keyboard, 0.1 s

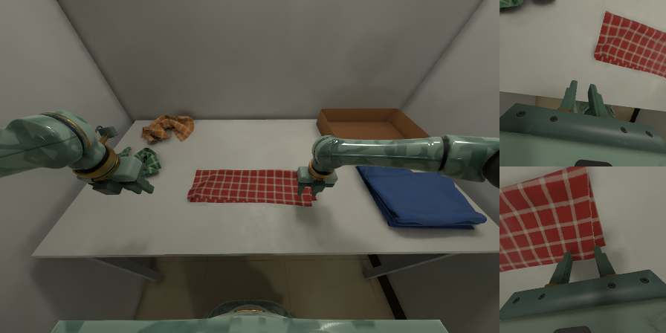R 205 510 323, -2 100 4, 100 2 -3, 41. L -282 371 246, 9 98 20, 100 -9 -1, 22. Base. Head 0 49. Camera 554, 0 75 66, 100 0 0

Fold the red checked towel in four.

R> d1 r1 w12 i1 z4
